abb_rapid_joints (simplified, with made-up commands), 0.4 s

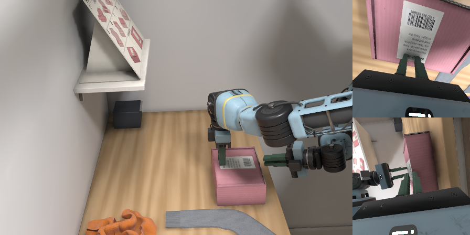R joints 32 16 -84 103 -56 -89 -5, 380 -28 862, 97 -8 -22, -22 -7 -97, 8. L joints 82 2 -88 56 72 -80 73, 527 3 866, 0 0 -100, -30 95 0, 20. Torso joints 503. Base. Camera 232 1383 1716, 28 -85 -44, -96 -29 -5
T_ROB_R: MoveAbsJ [31.5,16.0,-84.2,103.2,-55.6,-88.5,-4.7], v10, fine, tool0;
T_ROB_R: g_MoveTo 8.4;
T_ROB_L: MoveAbsJ [81.5,2.1,-87.7,56.4,72.5,-80.5,72.6], v10, fine, tool0;
T_ROB_L: g_MoveTo 19.9;
Set_torso [502.6];
Set_base [0.0,0.0,0.0];

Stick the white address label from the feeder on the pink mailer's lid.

T_ROB_R: MoveAbsJ [31.4,17.5,-83.3,99.9,-54.2,-85.1,-1.9], v80, fine, tool0;
T_ROB_R: g_MoveTo 9.2;
T_ROB_L: MoveAbsJ [81.0,3.3,-88.6,61.1,72.1,-80.6,76.3], v50, fine, tool0;
T_ROB_L: g_MoveTo 20.0;
Set_base [0.1,0.0,0.0];
